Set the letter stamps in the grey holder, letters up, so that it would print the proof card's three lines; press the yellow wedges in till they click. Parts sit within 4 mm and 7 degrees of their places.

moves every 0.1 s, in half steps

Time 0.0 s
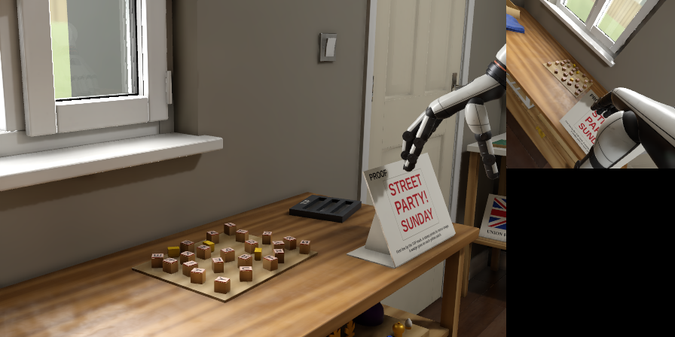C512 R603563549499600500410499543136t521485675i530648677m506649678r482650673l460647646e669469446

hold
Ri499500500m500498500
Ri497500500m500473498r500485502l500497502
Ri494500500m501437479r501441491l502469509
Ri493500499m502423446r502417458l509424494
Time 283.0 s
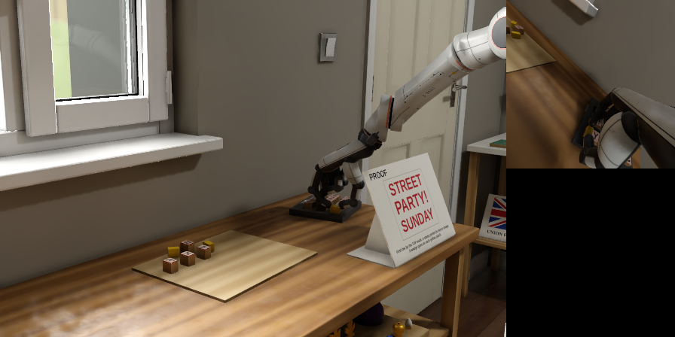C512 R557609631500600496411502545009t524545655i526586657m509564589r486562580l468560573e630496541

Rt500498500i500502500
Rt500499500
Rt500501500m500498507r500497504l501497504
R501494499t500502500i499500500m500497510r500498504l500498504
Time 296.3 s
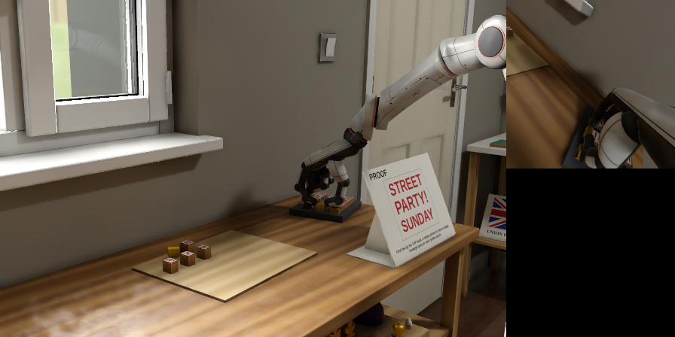C512 R548609635499600495411501546007t524546655i525585657m509564589r486561580l469559573e626501546

Rt500499500i500501500
Rt500498500i500502500
hold
Ri500502500m500498506r500500504l501498505
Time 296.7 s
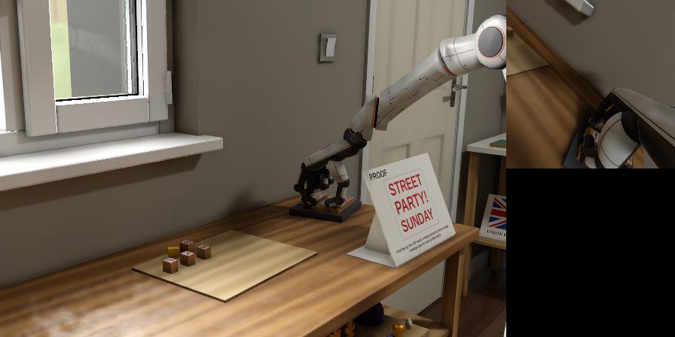C512 R548609635499600495411501546010t524545655i525587657m509564589r486561580l469559573e626501546

R503494497503500500500t501500500m500497510r500496508l500498504
R503488497506500500500m500498511r500498505l501496505
R501486496506500500500t500506500i500495500m500500510r500497510l501498508
Rt500506500
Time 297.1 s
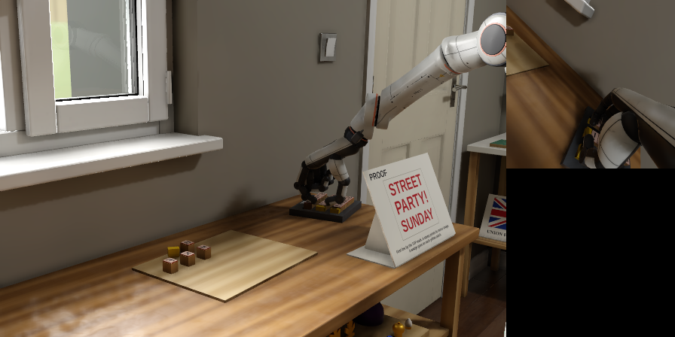C512 R548608635499600498411500546007t524546655i525587657m509561602r486558588l470555580e626499544

Ri501494500
Rt500503500i501494500
Ri501494500
Rt500503500i500494500
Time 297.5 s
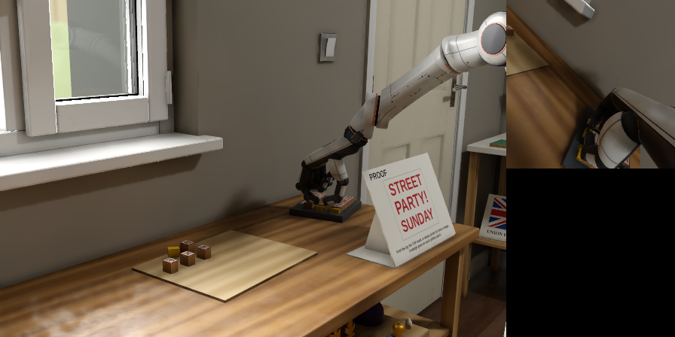C512 R548608635500600498411500546000t524551655i526579657m509562605r486557594l470555584e626499544

Rt500504499i500494499
Rt500504499
R501502499t500504500
R501508499t500504500
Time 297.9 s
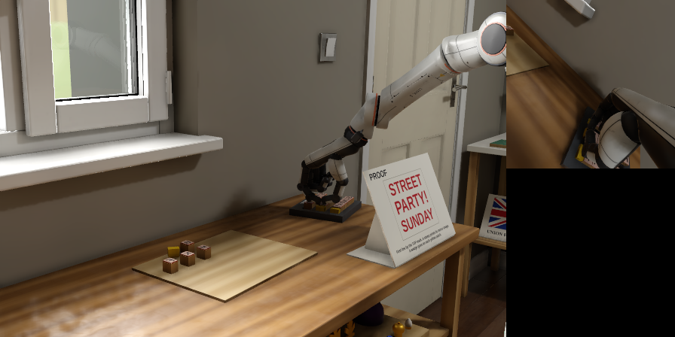C512 R548608635500600498411500546000t524555654i526575657m509561605r486557594l470555584e626499544

R501514499t500504500i500499500
R501518499t500501499i500497499
R503520497t501501499i501497499m500500497r500501497l500501498
R503530497501500499500t501505497i501493497m500500496r500500496l501501497
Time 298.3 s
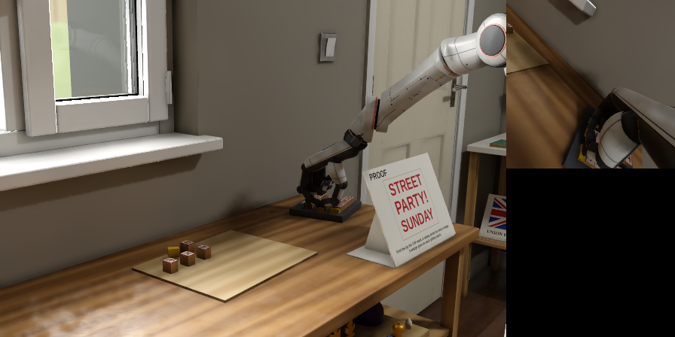C512 R548610635499600499411500546000t524556654i527574656m509561604r486557593l470555584e626500545

R504536496t502510495i502490495m500500495r500500496l501501496
R506544494t502511495i502489495m500500495r500500496l501501496
R506546494i502490496m500500496r500500496l501501497
R505546491497498497500t501511497m500500496r500501496l501501497
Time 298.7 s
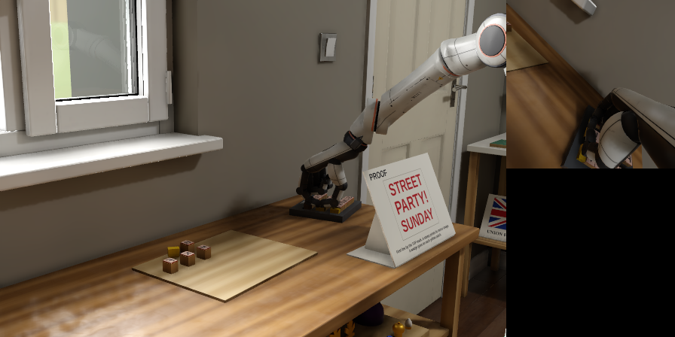C512 R548611636499600500411499546000t525557652i528572653m509562598r486557588l470557579e625500545

Rm500500496r500501496l500501497
R505544491m500500496r499501496l500501497
Rm500500496r499501496l500501497
Rm500501496r499501496l500501497
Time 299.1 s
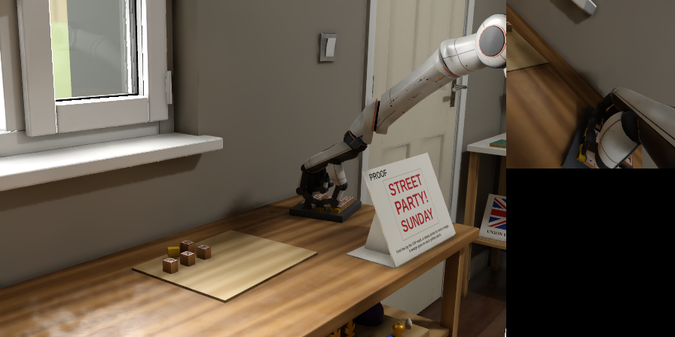C512 R548611636499600500411499546000t526557652i529572653m509562593r486558583l470558575e625501546

hold
R505534491m500502498r500502498l500501498
R504516493
R504498493t500508498i500492498m500501500r500501500l500500501
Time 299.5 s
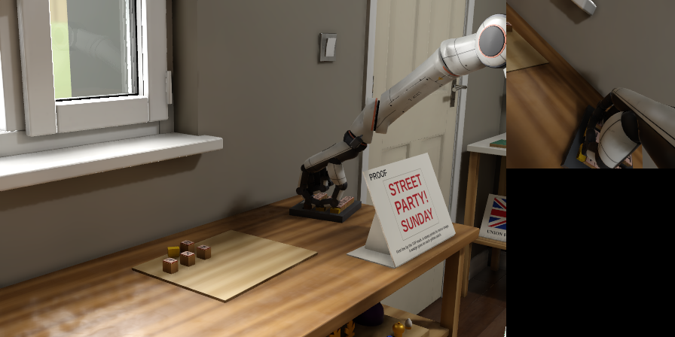C512 R548611636499600499411500546000t525558653i528573654m509564589r486560580l469560572e625500545

R504482493t500499499i499502500m500499507r500497504
R503468494t500489501i498514501m500497511r500498507l501498506
R498464496t500486502i497517501m500499509r500498512l501497506
R485472483501496499500t499488502m500500504
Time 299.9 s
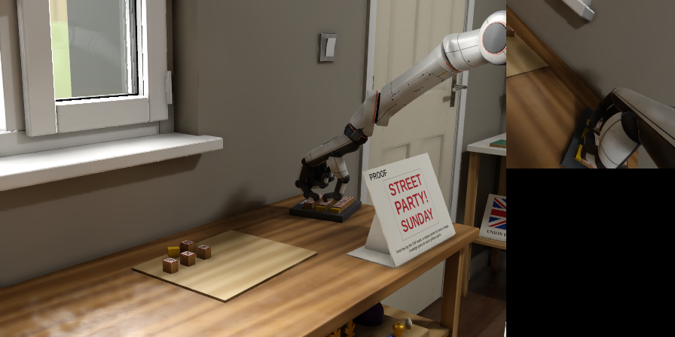C512 R548605635500600499411500545003t525549654i526585656m509561599r486558587l469557578e627499543

R464478463501490499500m500500503l500499502
R442484442503486497500m500500503r500500502l500500502
R427492428506484497500m500500503l500500502
R422498420506482497500m500500503r500500501l501500502
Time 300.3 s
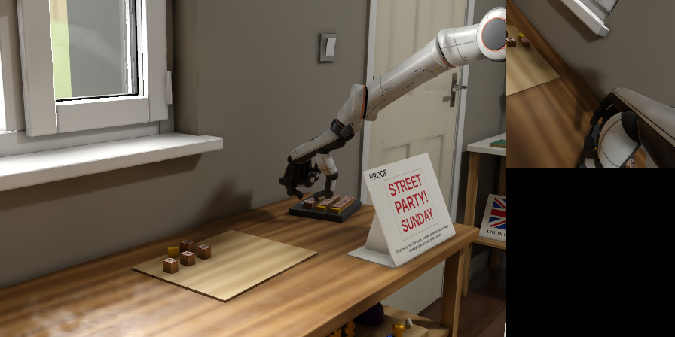C512 R536602624502600501407501537012t524543655i525590656m509562603r486557593l469556581e623497538

R419500414506480497500t501500500m500500503l501500502
R419502414506478497500l501500502
R420504416504478498500l500500502
R417504416504478498500l500499502
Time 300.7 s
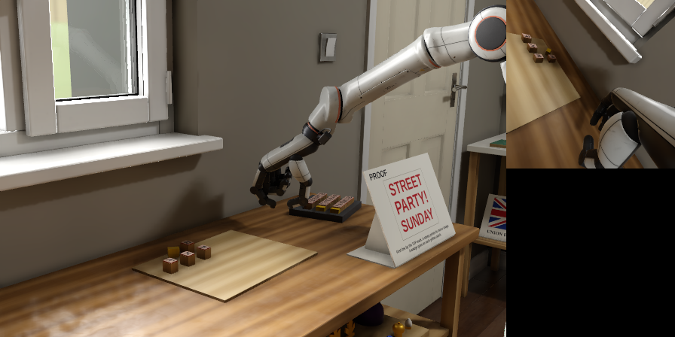C512 R520603608504600506403503523012t524542655i525590656m509561605r486557594l470556583e617497533

R419502417504478498500
R419500417506476500500
R416502417507476498500
R417502419506478500500
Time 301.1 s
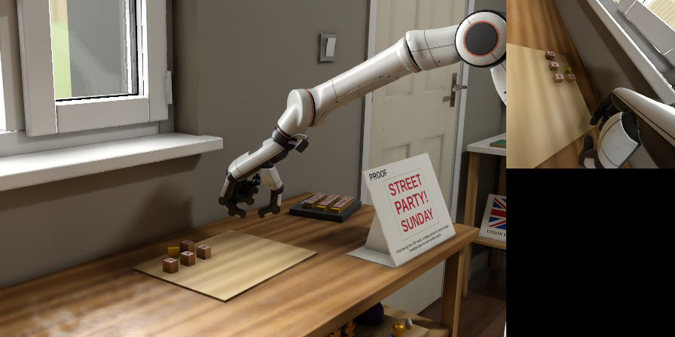C512 R500604588505599512400505504012t525542655i525590656m509562605r486557594l469555584e608500529

R420502419506478500500
R420502419506478500500
R417502416504478501500
R417502419506478503500
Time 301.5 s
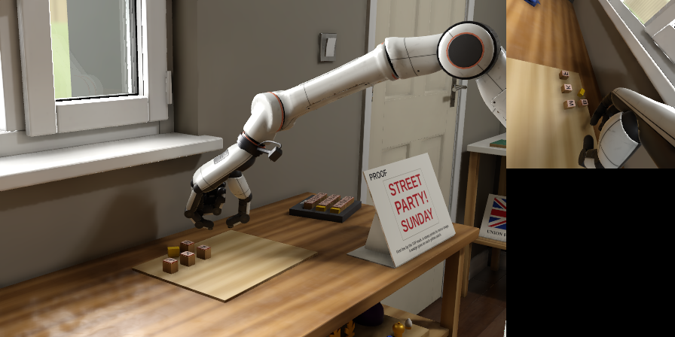C512 R482605570505598517401507488012t525542655i525590656m509562605r486557594l469555584e598505525

R414500419506480503500
R420502433504484501500
R429504452503486503500
R450506474502492504500
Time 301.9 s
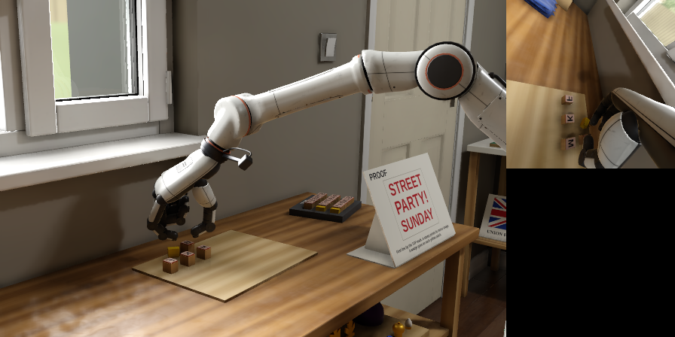C512 R464606556503598522404508475012t525543655i525590656m509562605r486557594l469555584e587515521

R473510491500496503500
R490508502
R499504504
hold
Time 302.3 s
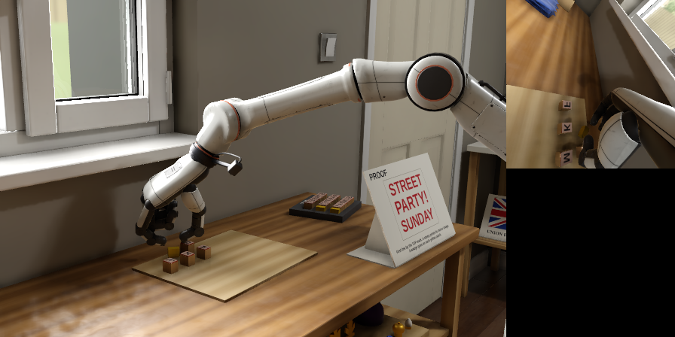C512 R459607554502597522404508473012t525543655i525590656m509562605r486557594l469555584e584518521

hold
hold
hold
R503498503
hold
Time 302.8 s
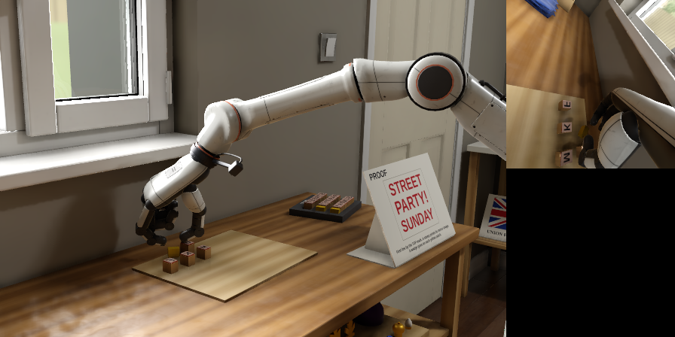C512 R459608555501598522404507473012t525543655i525590656m509562605r486557594l469555584e585518521

hold
hold
R503508497499498501500
R503516494
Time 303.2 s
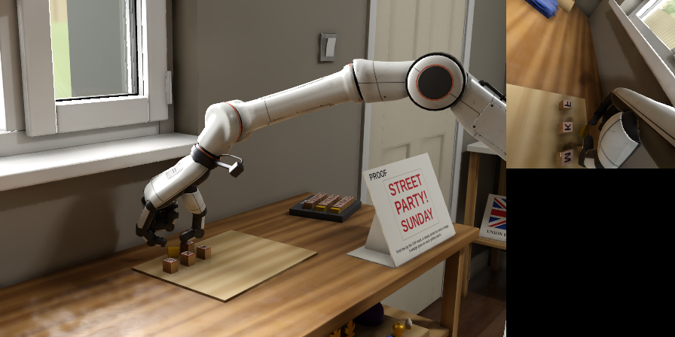C512 R460609554501598522404507473012t525543655i525590656m509562605r486557594l469555584e585518521

R503518497
R501512499
hold
hold
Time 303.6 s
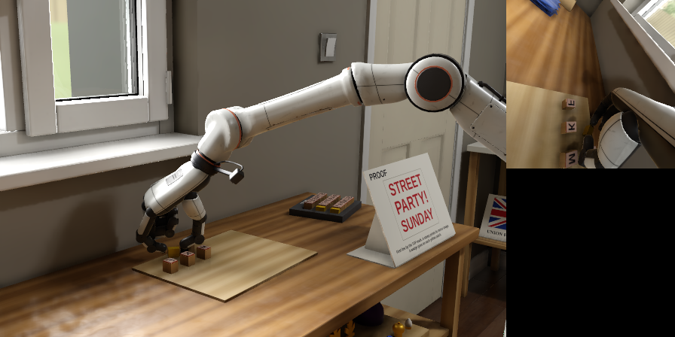C512 R460611554500598522404506472012t525543655i525590656m509562605r486557594l469555584e584519522

Rt500503500i501497500
Rt500505500i501495500
hold
Rt500503500i500495500
Rt500500499i500498499
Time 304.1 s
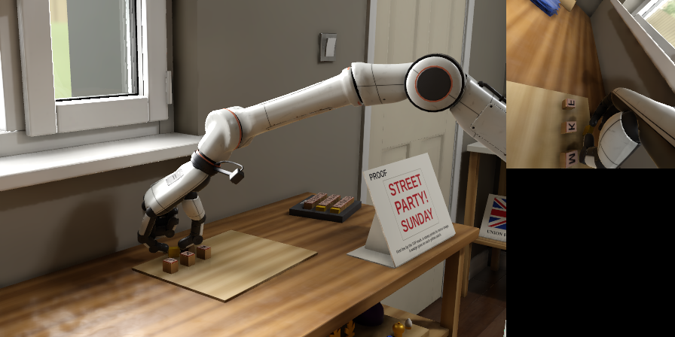C512 R460611554500598522404506472007t525546655i525586657m509562605r486557594l469555584e584519522

Rt500502498i500496498m500500497r500500497l501501498
Rt501505497i501495497m500500495r500500496l501501496
R503490500i501495498r500500496
R503478500t501506498i501494498m500500495r500500496l500500496
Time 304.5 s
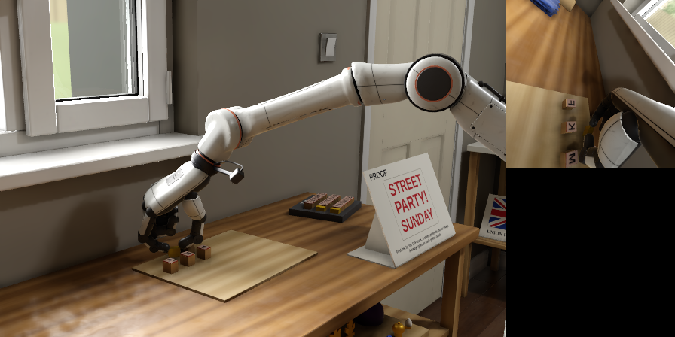C512 R460611554500598521404507472007t525546654i525585656m509562601r486557590l470556581e584519521

R501460501t500507498m500500496r500501496l500501497
R501454501t500508497i501493497m500500496r500501496l500501497
R501466501t500509497i501492497m500501497r500501497l500501497
R501488501499500499500t501510496m500501497r499501497
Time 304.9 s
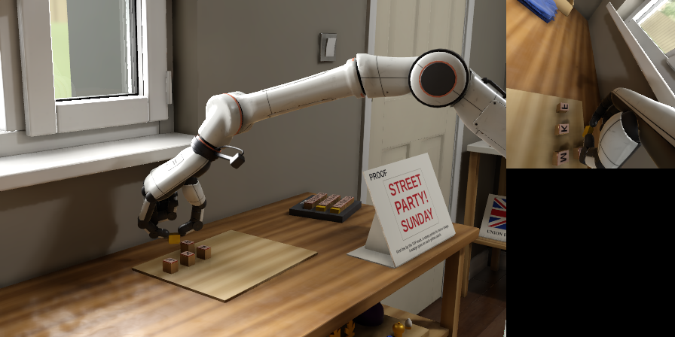C512 R460603554500598522404506472006t524546655i525585657m509562596r486558586l469558577e586517521

Ri502491496m500501497
Rt502511495i502490495r500502498l501501499
R504496501
R516492504500502500500t502512495i502489495m500500498r500501497l500501498
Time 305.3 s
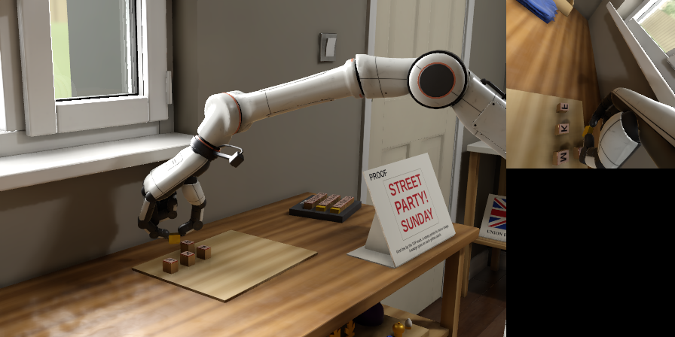C512 R460604554501598521404507472007t524546655i525585657m509563593r486559583l470558575e585517521

R530488509500506500500
R550488523500508500500t501513494i502488494m500501497r499501497l500500498
R570492539500512500500
R584496563500516500500
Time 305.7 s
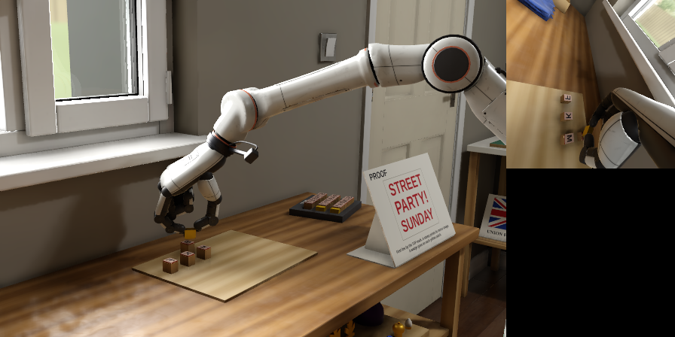C512 R470602559502598521403506479007t524546655i525585657m509564590r485560580l469559573e593509521

R587498577499520499500
R587500588499522499500
R583500593500524497500
R582498597500526497500
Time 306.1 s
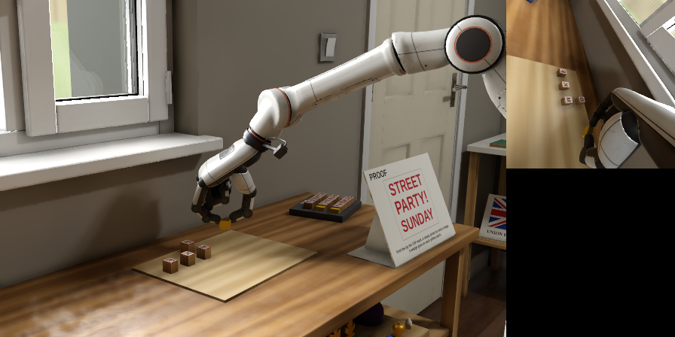C512 R489602577505598520400506495007t524546655i525585657m509564590r485560580l469559573e604501525

R580498596500526497500
R579496594500524497500
R579496597501526496500
R579496597501526496500
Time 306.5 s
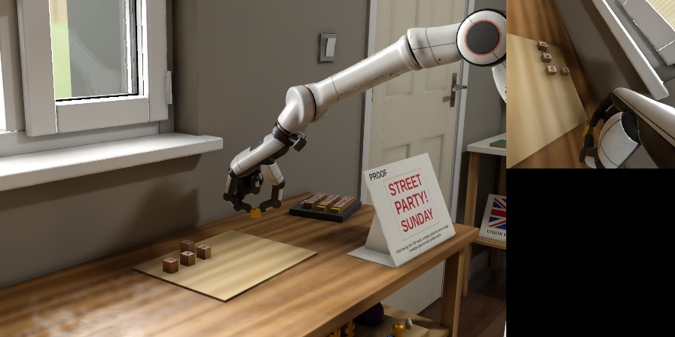C512 R506602598509598517401507514007t524546655i525585657m509564590r485560580l469559573e611499529

R577498596500524497500
R576496597501524499500
R573496597501524499500
R575496598500522497500
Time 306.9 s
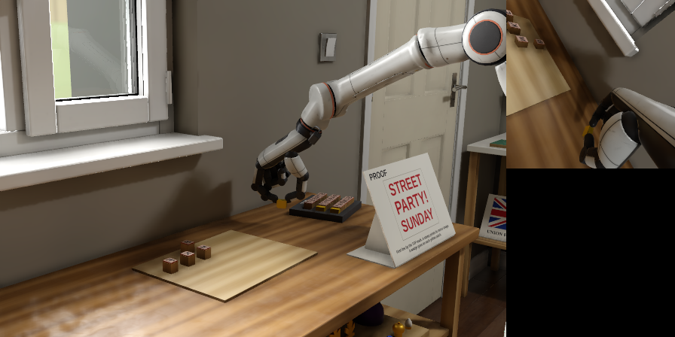C512 R523601619513598514406507532007t524546655i525585657m509564590r485560580l469559573e616499535

R573498597500522497500
R563502582503518497500
R548506562503512497500
R528510537501508499500
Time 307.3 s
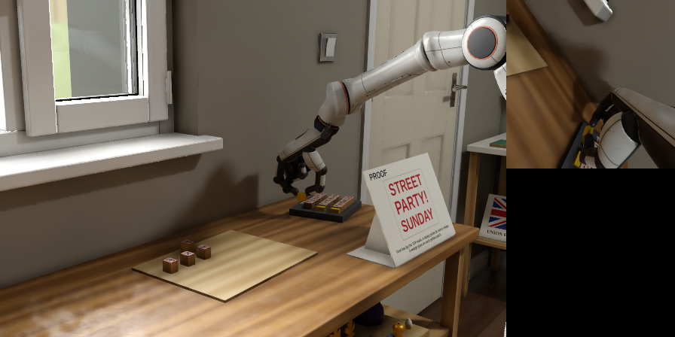C512 R537602637516598512411509544007t524546655i525585657m509564590r485560580l469559573e618502542

R515512519
hold
R501500499
R500498497503500500500
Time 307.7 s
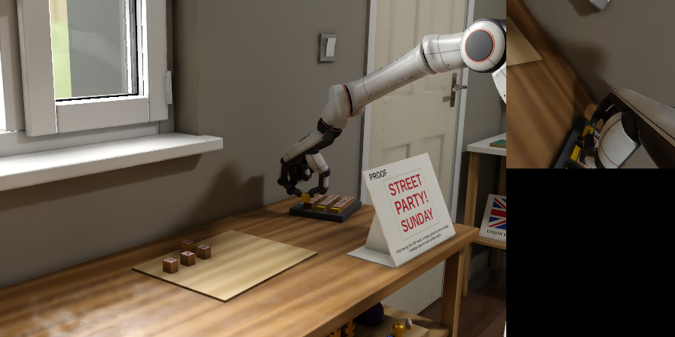C512 R539604640516598512412509546007t524546655i525585657m509564590r485560580l469559573e618503544

hold
hold
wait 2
R500498497
hold
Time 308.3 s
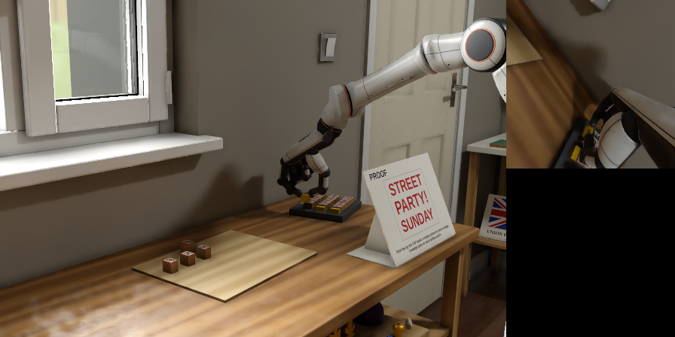C512 R538604640516598512412509546007t524546655i525585657m509564590r485560580l469559573e618502543

R500498497
hold
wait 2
R504500496
R507502493497502500500
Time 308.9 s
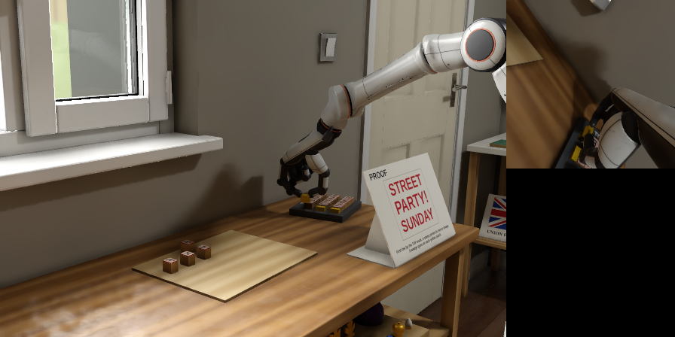C512 R539604639516598512412509546007t524546655i525585657m509564590r485560580l469559573e618502543

R507504496
R504506498
R504508501
R503508503
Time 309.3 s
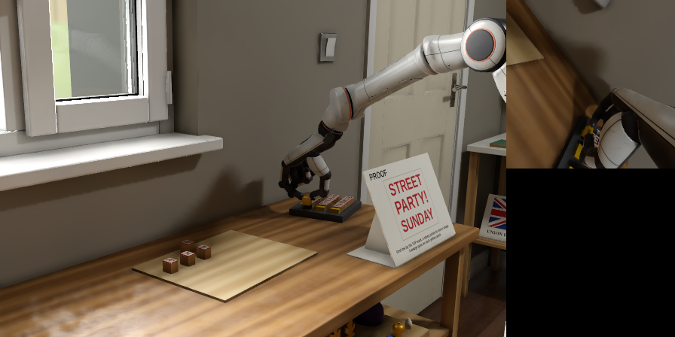C512 R539606639516598511412509547007t524546655i525585657m509564590r485560580l469559573e618502544

R503508503
R501508501
R501506499
R501506499
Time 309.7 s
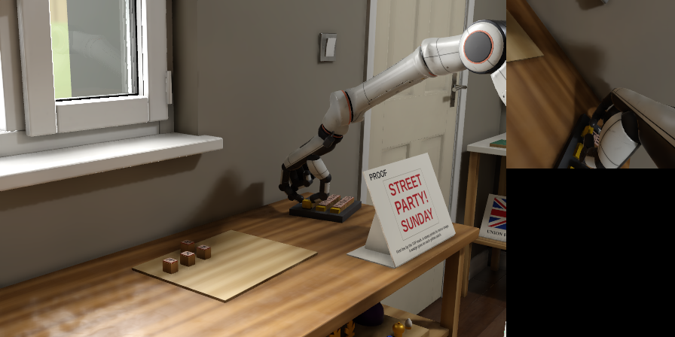C512 R540608640516598511412509547007t524546655i525585657m509564590r485560580l469559573e618503544

R500504497
R500504497
hold
R501500499
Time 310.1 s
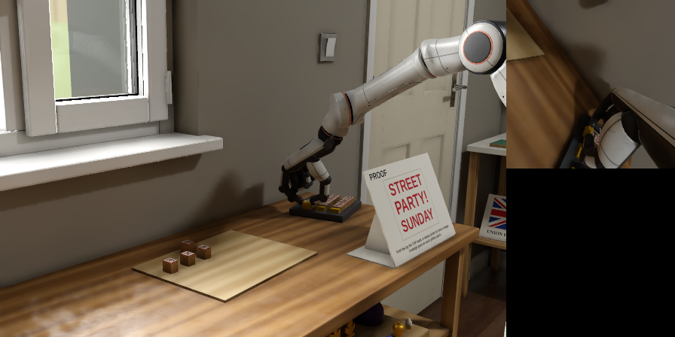C512 R539609640516598511412509547007t524546655i525585657m509564590r485560580l469559573e618503545

hold
hold
Rt502510496i502491496m500500499
Rt500503499i500497499m500500499
Rt500499500i500501500m500500501
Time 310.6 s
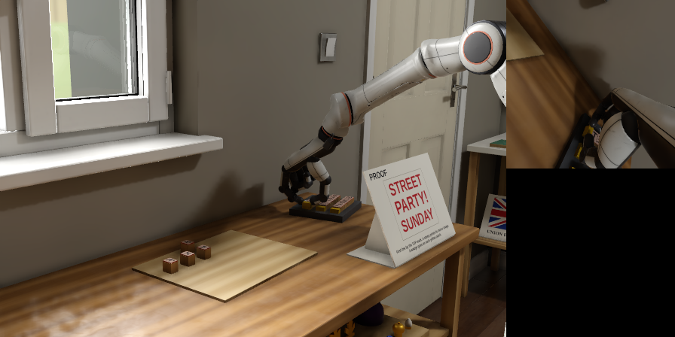C512 R539609640516598511412509547007t524546655i525585657m509564589r485560580l469559573e618503545

Rt500498500m500500501
Rt500498500i500502500
Rt500498500
R501498499500500503500t500499500
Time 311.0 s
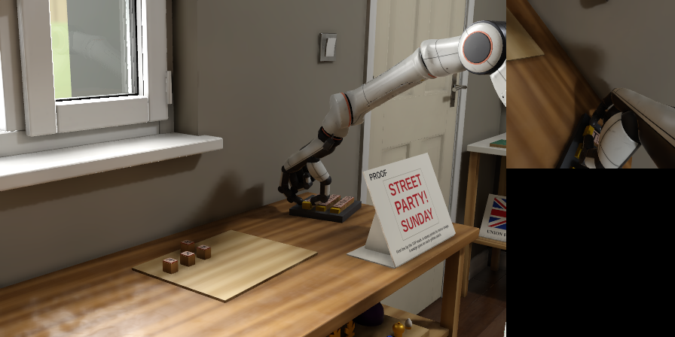C512 R539609640516598511412509547011t524544655i525587657m509564590r485560580l469559573e617503545

R503494500495500509500t500501500i500501500
R506490500488500516500t500501500
R506490503484500523500m500499501r500499501l500499501
R504490501484500523500m500499507r501499502l499499502
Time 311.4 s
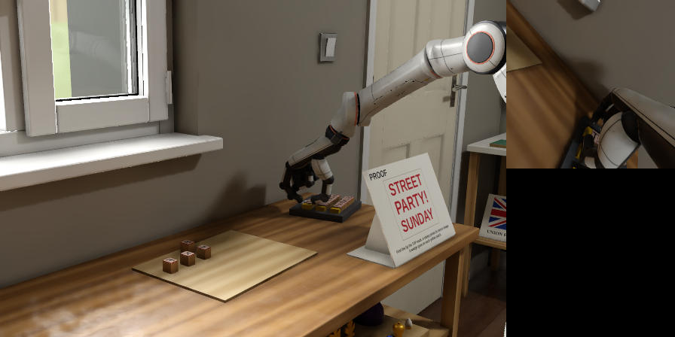C512 R539608639504600502411502546010t524545655i525588657m509563591r486560581l469558573e620503547

R503494503490500513500m500498510r501498509l500498507
Rm499498510r500500507l500499506
R501498499499500501500m499499508r499499504l501499503
Rt500503500i500497500m499500506r500499506l502499506
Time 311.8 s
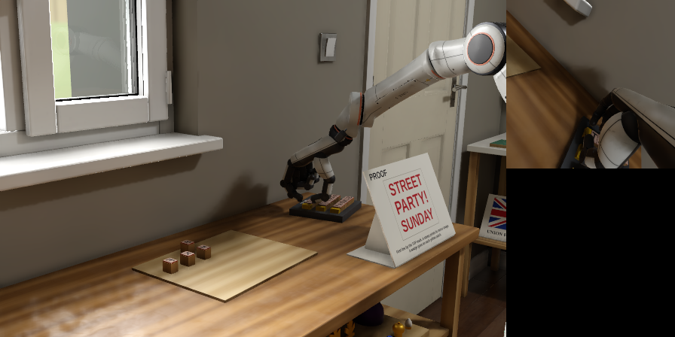C512 R539608640500600499411500546009t524545655i525588657m509561602r486559588l468557579e621504548

Rt500505500i500494500
Rt500505500
Rt500504500i501494500
Rt500503500i501494500
